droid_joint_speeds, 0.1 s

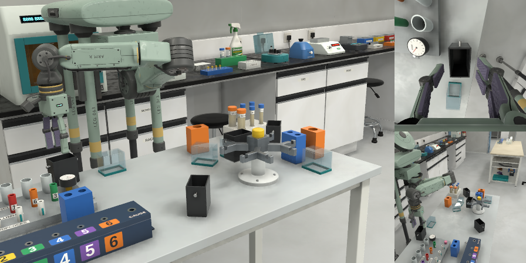R joints 0 110 80 110 68 92 -27, 458 -380 919, 0 1 -100, -100 -9 0, 62. Torso joints 593. Base. Camera 1658 -730 1302, -79 54 -29, 58 82 -4

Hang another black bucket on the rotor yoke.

[0.00, 0.00, 0.00, 0.00, 0.00, 0.00, 0.00, 0.48, 0.000, 0.000, 0.000, 0.00]
